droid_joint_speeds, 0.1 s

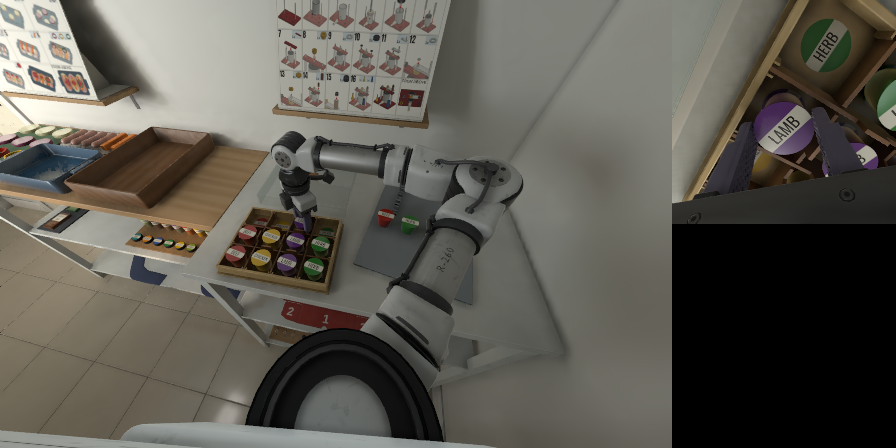R joints 41 102 -91 113 100 -85 125, 675 128 50, 0 0 -100, -79 -61 0, 48. Torso joints 606. Base. Camera 248 5 534, 65 4 -76, 6 -100 0

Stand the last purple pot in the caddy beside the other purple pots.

[0.00, 0.00, 0.00, 0.00, 0.00, 0.00, 0.00, 0.42, 0.000, 0.000, 0.000, 0.00]
